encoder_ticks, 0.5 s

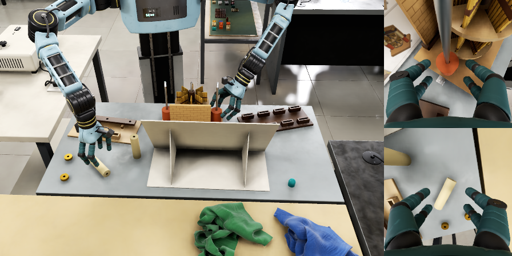R joints 89 46 -117 75 -81 59 -121, 548 -303 890, 5 6 -100, 84 -54 1, 64, tips 18 -40 131, 19 39 131, -19 40 131, -19 -40 131. L joints 83 72 -123 116 -78 22 -140, 392 175 880, 19 -61 -77, -96 -29 -1, 63, tips 19 39 131, 19 -39 131, -19 -40 131, -19 40 131. Torso joints 772. Base. Camera 1461 -152 1754, -74 15 -65, 20 98 -1
3064,2572,715,2899,1131,2720,666,64,18,-40,131,19,39,131,-19,40,131,-19,-40,131,2987,2862,647,3372,1163,2297,458,63,19,39,131,19,-39,131,-19,-40,131,-19,40,131,772,0,0,2048

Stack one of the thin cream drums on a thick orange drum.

2876,2894,766,3156,1185,2152,688,64,18,-40,131,19,39,131,-19,40,131,-19,-40,131,3202,2828,716,3562,858,2713,1254,63,19,40,131,19,-40,131,-19,-40,131,-19,40,131,772,0,0,2048
